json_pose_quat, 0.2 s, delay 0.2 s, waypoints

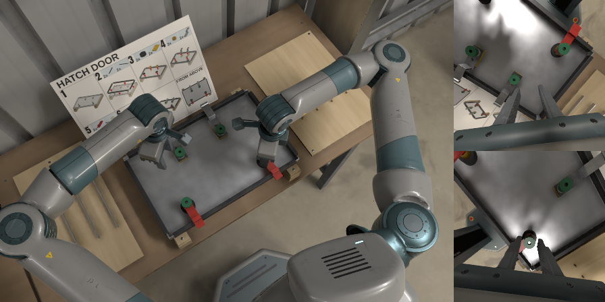R 434 -162 90, -1 0 -100, 72 -70 -1, 41. L 570 86 122, 0 1 -100, -68 73 1, 46. Base. Camera 139 155 1169, 31 -20 -93, -53 -85 0
{"right": {"position": [0.434, -0.162, 0.090], "rotation": [0.002, -0.921, -0.389, 0.003], "gripper": 0.041}, "left": {"position": [0.570, 0.086, 0.122], "rotation": [0.000, 0.368, -0.930, -0.003], "gripper": 0.046}, "base": [0.000, 0.000, 0.000]}

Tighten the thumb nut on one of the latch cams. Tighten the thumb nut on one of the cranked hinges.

{"right": {"position": [0.433, -0.162, 0.090], "rotation": [0.002, -0.771, -0.637, 0.003]}, "left": {"position": [0.579, 0.041, 0.100], "rotation": [-0.003, 0.642, -0.767, 0.001]}}
